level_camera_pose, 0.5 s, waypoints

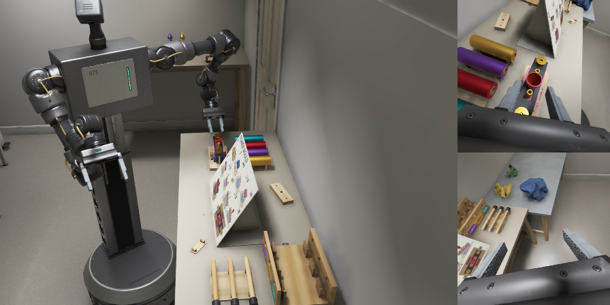R -395 771 1061, 38 68 -63, -86 0 -51, 106. L -57 960 1763, 20 64 -74, -97 0 -26, 47. Base. Camera 1968, 0 53 85, 100 0 0
R401693515538568437414500449106 L486740691520564426403500474047 B500500500

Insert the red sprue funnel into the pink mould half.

L486727708520564426403500474047
